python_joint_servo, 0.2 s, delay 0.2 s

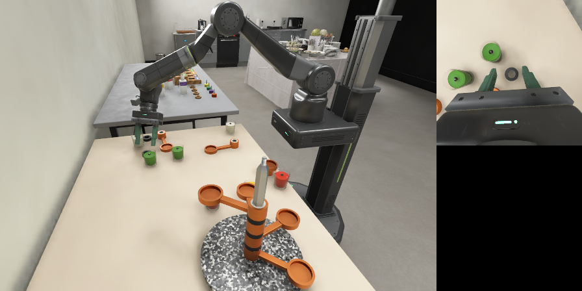R joints 0 68 47 34 58 94, 771 47 64, 18 47 -86, 93 -36 0, 56. Torso joints 458. Camera 628 842 502, -16 -84 -51, -98 18 0
arm.servo_j([0.006, 1.180, 0.826, 0.590, 1.016, 1.645])
arm.gripper.move(0.056)
torso.move(0.458)

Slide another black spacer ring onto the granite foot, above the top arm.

arm.servo_j([0.007, 1.200, 0.816, 0.580, 0.998, 1.651])
